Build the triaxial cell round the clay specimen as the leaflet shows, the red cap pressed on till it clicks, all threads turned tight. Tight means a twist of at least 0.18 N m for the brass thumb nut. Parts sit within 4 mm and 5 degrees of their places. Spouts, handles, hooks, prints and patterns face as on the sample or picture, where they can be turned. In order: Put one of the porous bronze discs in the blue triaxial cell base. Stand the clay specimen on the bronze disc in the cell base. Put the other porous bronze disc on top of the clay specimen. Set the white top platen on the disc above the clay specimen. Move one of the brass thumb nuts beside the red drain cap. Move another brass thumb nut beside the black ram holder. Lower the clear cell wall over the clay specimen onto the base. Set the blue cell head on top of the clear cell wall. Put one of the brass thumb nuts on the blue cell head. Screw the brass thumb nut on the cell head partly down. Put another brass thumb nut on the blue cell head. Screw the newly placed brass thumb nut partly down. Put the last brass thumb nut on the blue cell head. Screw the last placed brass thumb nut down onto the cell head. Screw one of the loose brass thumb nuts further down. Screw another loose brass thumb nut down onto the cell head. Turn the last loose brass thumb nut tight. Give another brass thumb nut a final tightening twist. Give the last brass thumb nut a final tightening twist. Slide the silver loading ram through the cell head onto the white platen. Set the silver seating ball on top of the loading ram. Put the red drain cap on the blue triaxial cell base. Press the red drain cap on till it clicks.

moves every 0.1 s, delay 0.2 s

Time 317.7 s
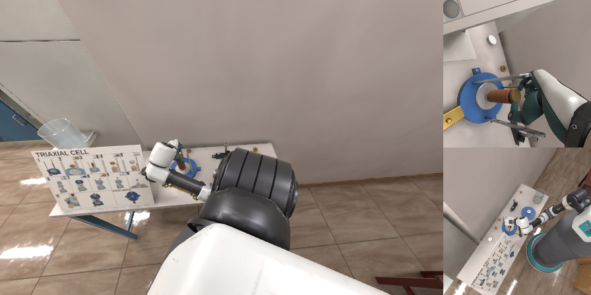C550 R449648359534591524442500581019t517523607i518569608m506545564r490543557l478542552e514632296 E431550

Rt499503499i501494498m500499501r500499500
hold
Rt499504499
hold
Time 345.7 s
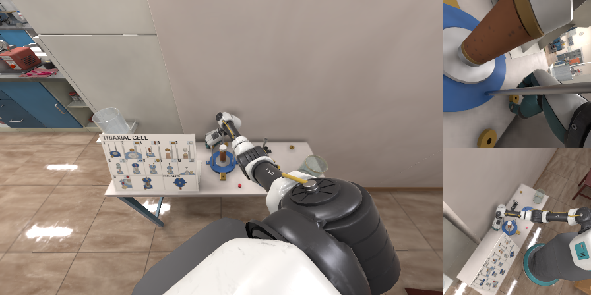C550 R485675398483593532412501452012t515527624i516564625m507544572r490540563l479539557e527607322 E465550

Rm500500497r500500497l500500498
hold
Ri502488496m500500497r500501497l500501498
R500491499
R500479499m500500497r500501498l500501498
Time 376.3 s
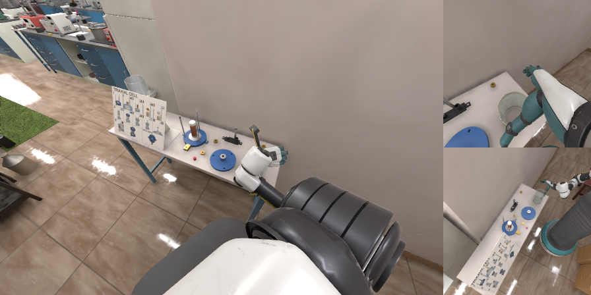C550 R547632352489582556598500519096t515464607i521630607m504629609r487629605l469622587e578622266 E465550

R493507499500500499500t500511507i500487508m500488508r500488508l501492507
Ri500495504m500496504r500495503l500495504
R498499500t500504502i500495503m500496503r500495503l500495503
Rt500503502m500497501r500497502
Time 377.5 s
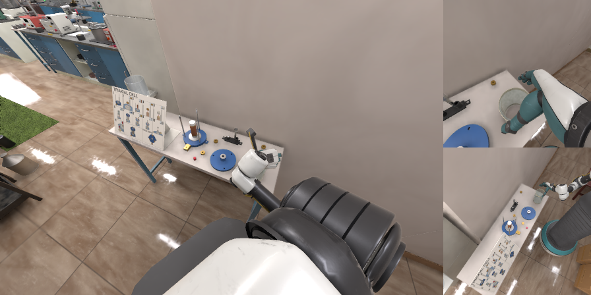C550 R545637352489582556598500519096t515483620i521608622m504610622r488611619l472606601e572625262 E465550

R499513500
R499506500
hold
Rt500502501i500498501m500497501r500498501l499499501
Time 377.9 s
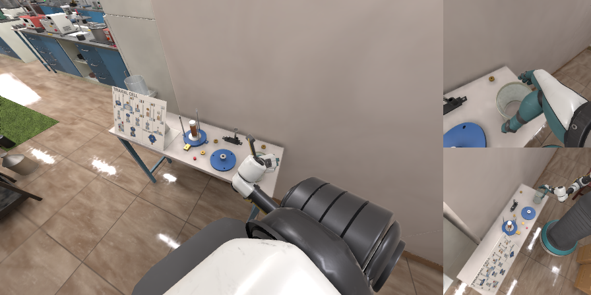C550 R545644352488582556598501519096t515483621i522610622m504611623r488611619l472606601e571626258 E465550

Rt500506503i500494503m500495502r500495502l500495503
Rm500495502
Rt500505502i500495502m500496501r500496501
Rt500504501i500497501m500496500r500493501l500497502
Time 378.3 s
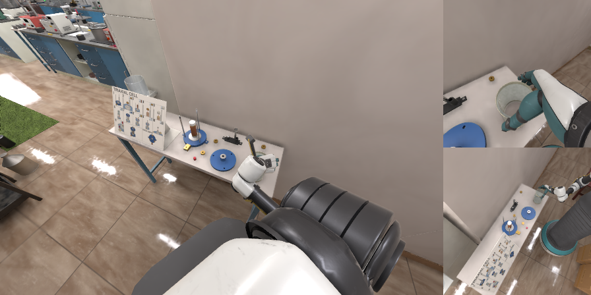C550 R545644352488582556598501519096t515486622i522607624m504607625r488608621l472603603e571626258 E465550

Rt500503501i500496501m500495500
Rt500498499i500494500m500495500r500494500l500497502
Rt500497499m500494500r500495500l500495502
Rm500495500r500496500
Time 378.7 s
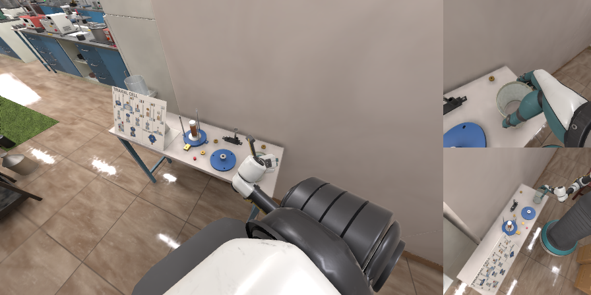C550 R545644352488582556598501519096t515490624i521601626m504602625r488601622l472598606e571626258 E465550

Ri500502500m500495500r500495500l500498501
Rt500505501i500498500m500499500r500495500l500499501
Rt500513503i499493501m500498500
Rt500521504i499488501m500496500
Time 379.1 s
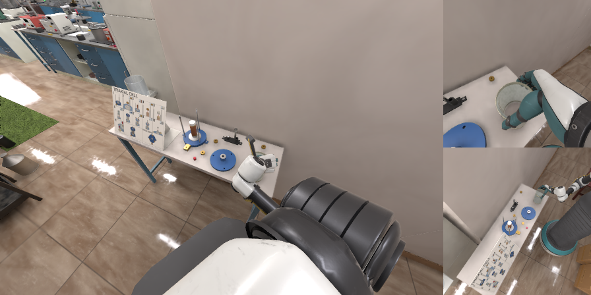C550 R545644352488582556598501519096t515487623i521599625m504597625r488595622l472594607e571626258 E465550

Rt500522504i499489501m500493500
Rt500522503i500486501m500490500r500496500l500499500
Rl500498501
Rt499521503
hold
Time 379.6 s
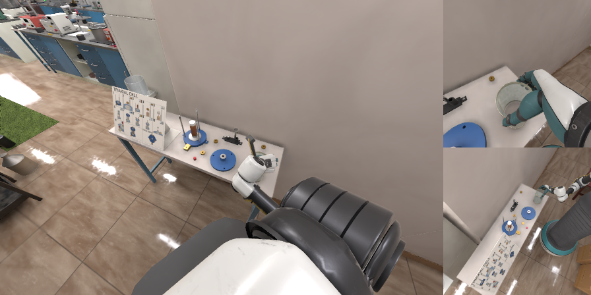C550 R545644352488582556598501519089t516492624i521596625m504597625r488593621l472592608e571626258 E465550

hold
R497485501
R495471504
R487459513500498500500
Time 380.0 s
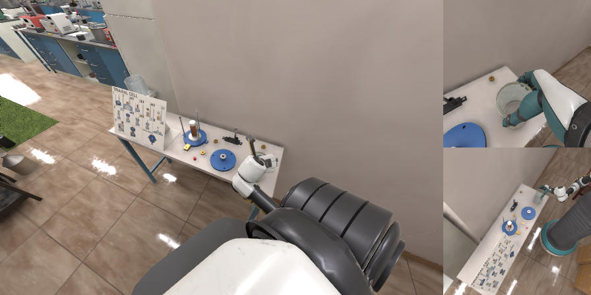C550 R545644352488582556598501519089t515492624i521595625m504597625r488592621l472591609e571626258 E465550

R479457523500497500500
R470461533500495500500
R465467539500495499500
R463472541500494499500
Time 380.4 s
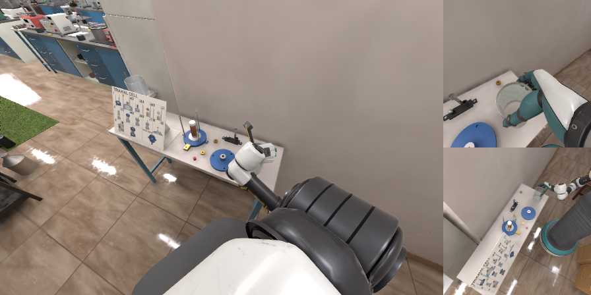C550 R540630358487582556598501522089t515491624i521595625m504597625r487592621l472591609e567627268 E465550

R463472541501494500500
R464471540501494500500
R464471540501494500500
R465471540500494500500
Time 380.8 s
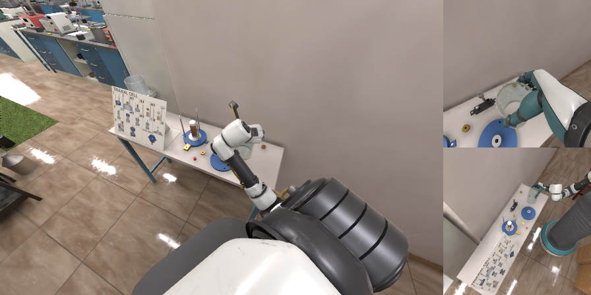C550 R527620373483582555596500529089t515491624i521595625m504597625r487592621l472591609e547630284 E465550

R464471540500494501500
R463471539501494501500
R461471536501494500500
R459470531501494500500
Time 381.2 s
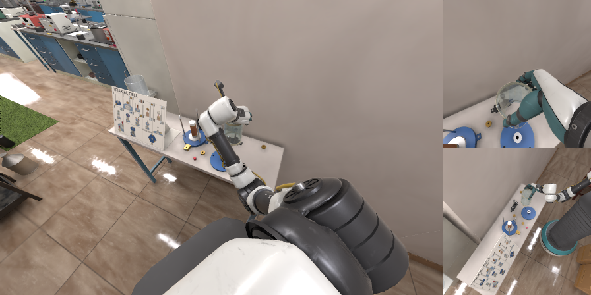C550 R513609389479582553593501536089t515491624i521595625m504597625r487592621l472591609e528625299 E465550

R456470527501494500500
R454470523501494500500
R452469521501494500500
R452469520500494501500
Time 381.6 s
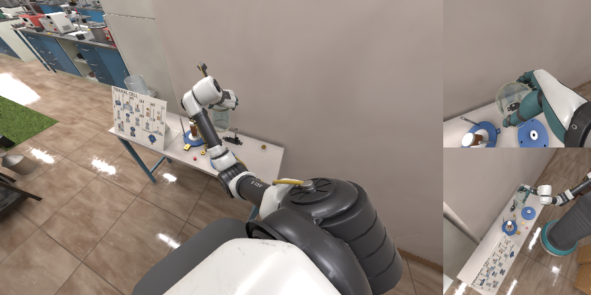C550 R497599401475582551590500543089t515491624i521595625m504597625r487592621l472591609e511615309 E465550

R452470520500493501500
R451477520500493500500
R451485519501494500500t501521503r500496500
R454497517501495501500
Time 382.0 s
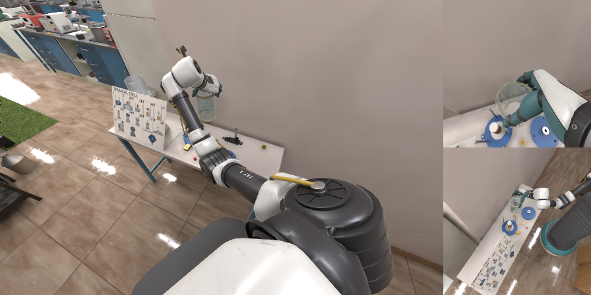C550 R479589409470582549586501551089t515491624i521595625m504597625r487592621l472591609e497602315 E465550

R460504514501495501500
R470509510
R478508507501497500500
R488504503
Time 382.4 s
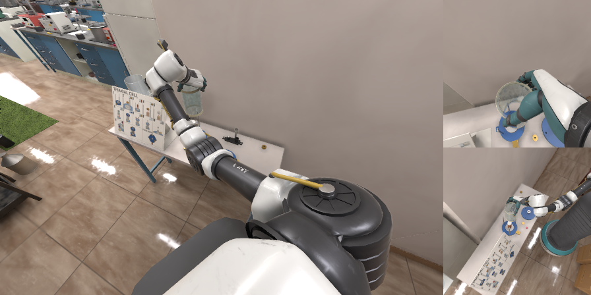C550 R462589416467582547582501557089t515491624i521595625m504596625r487592621l472591609e488591317 E465550

R495500500
hold
R500498498
hold
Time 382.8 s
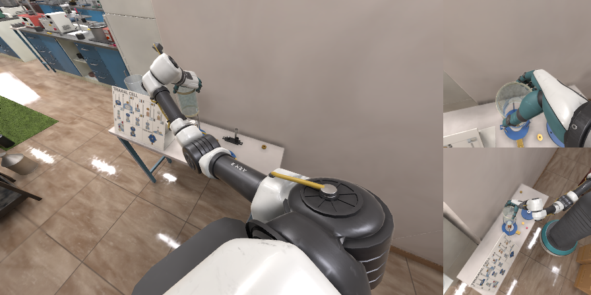C550 R457591418466582547581500558089t515491624i521595625m504596625r487592621l472591609e486589317 E465550

hold
R500497498
R501496497
R501496496t500520503
hold
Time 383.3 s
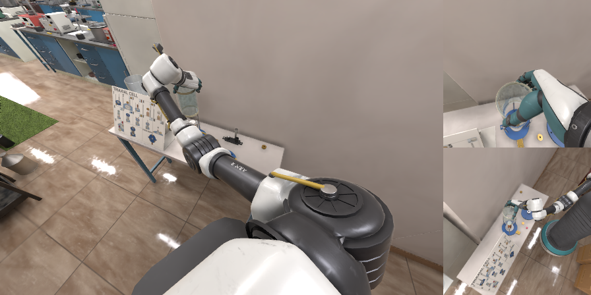C550 R457591418466582547581500558089t515491624i521595625m504596625r487592621l472591609e486589317 E465550

hold
hold
R500512498
R500527498
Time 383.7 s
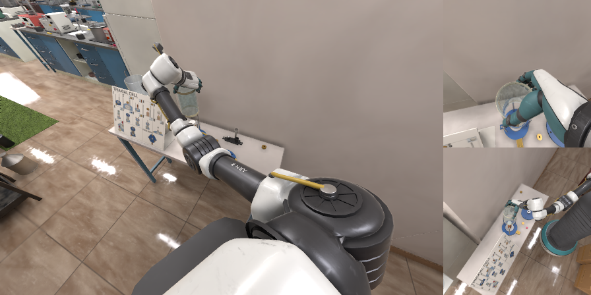C550 R458590418466582547581500558089t515491624i521595625m504596625r487592621l472591609e486589317 E465550

R500541498
R501542499
R501543498
R500543498
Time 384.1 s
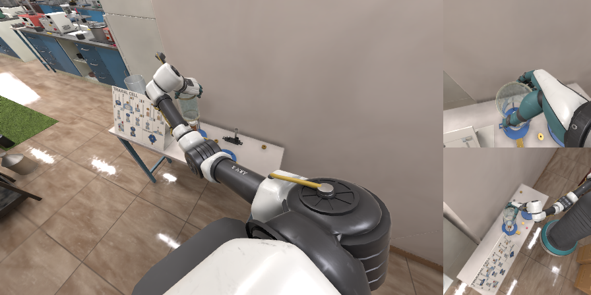C550 R458599418466582547581500558089t515491624i521595625m504596625r487592621l472591609e487593315 E465550

R500543498500500501500
R500543498t499519503r501496501
R500541498
R500537498
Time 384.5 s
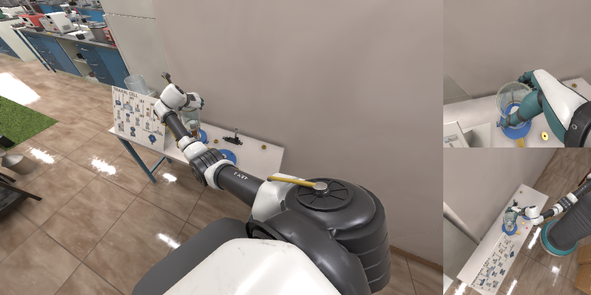C550 R458617418466582547581501558089t515491624i521595625m504596625r487592621l472591609e490600312 E465550

R500530498r500497500
R500523498
R500512498
hold
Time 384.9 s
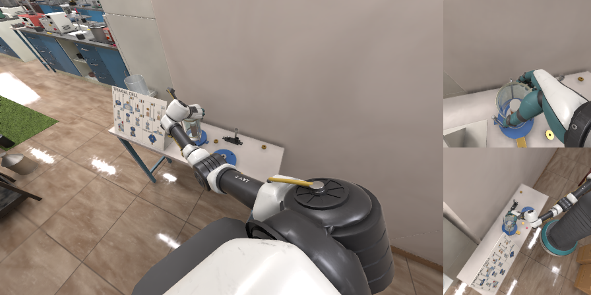C550 R458632418466581547581501558089t515491624i521594625m504596625r488592622l472591609e492603310 E465550

hold
hold
R500498498
hold
hold
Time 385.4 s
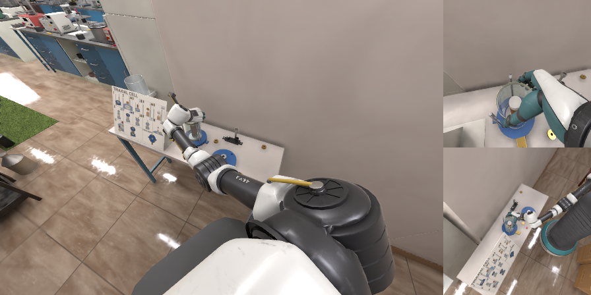C550 R458636418465581547581501558089t514491624i521594625m504596625r487592622l472591609e493604310 E465550

R500499498
R500501498
R500503498
R500503498
R500502498
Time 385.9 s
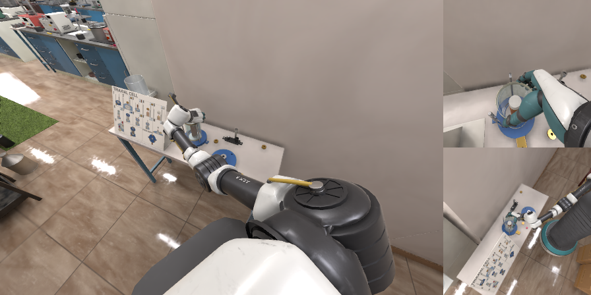C550 R458637417466581547581501558089t514491624i521594625m504596625r487592622l472591609e493604310 E465550

R500502498
R500503498
hold
hold
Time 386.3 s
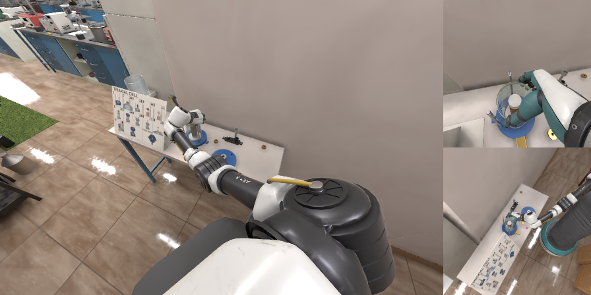C550 R458639417466581547581501558089t514491624i521595625m504596625r487592622l472591609e493604310 E465550

hold
R500497498500500500500
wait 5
Rt501519504i499487501
hold
Rt500514503i499491501m500494501r500498500
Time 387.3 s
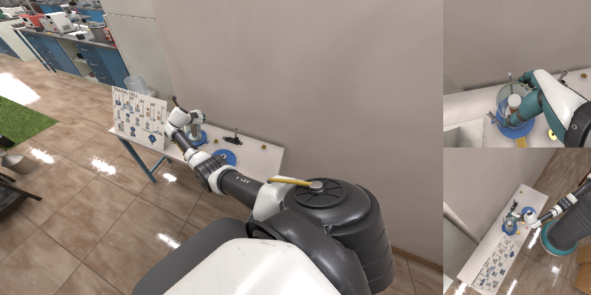C550 R458639417466581547581501558089t515491624i521594625m504596625r488592622l472591609e493604310 E465550

Rt499505501i500498500m500498500r500499500
Rt499500500i500501500m500501500r500502500l500501500
Rt499498499i500503500m500503500r500504500l500503499
Rt500496499i500506500m500507500r500506500l500506497
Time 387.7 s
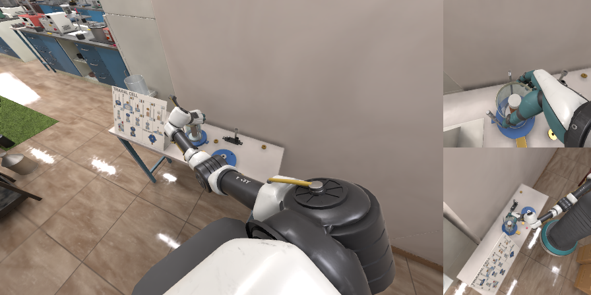C550 R458639418466581547581501558091t515490624i521595625m504597625r487592622l472591609e493604310 E465550

Rt500495498i500510499m500510500r500510500l499513494
Rt500499500i500507499m500507500
Rt500502501m500503500r500508500
Rl500503498
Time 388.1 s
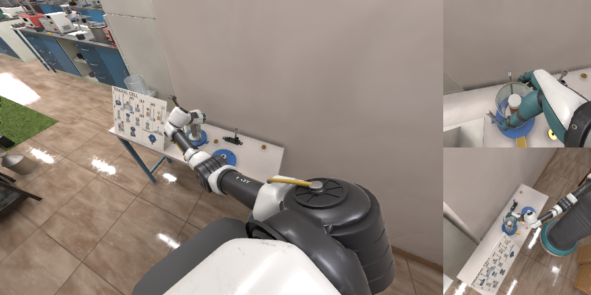C550 R458639418466581547581501558096t515485622i521604625m504606625r487601622l472599605e493604310 E465550

hold
R501496498
R504486495499498500500
R509478490499496499500
